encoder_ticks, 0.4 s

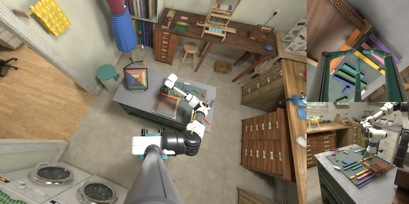R joints 49 36 -64 96 54 -90 62, 597 -194 61, 8 -2 -100, 98 -17 8, 38, tips 0 -25 199, 22 13 199, -21 13 199. Torso joints 486. Base. Camera 33 -10 1165, 36 0 -93, -1 -100 0
2610,2459,1316,3139,2659,1020,2750,38,0,-25,199,22,13,199,-21,13,199,486,0,0,2048

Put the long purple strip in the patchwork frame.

2738,2286,1271,2785,2734,1065,2420,38,0,-25,199,22,13,199,-22,13,199,486,0,0,2048
